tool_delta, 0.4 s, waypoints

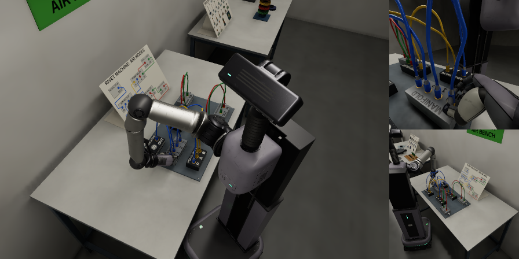R -70 1060 750, 22 66 72, 97 -3 -26, 3, tips 17 27 91, 16 48 92, 6 37 53, -8 36 47. Base. Camera 1118, 3 76 65, 100 -4 0

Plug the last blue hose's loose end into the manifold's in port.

R493499505471498525497t501526480i506476479m500500500r500500500 B500500500
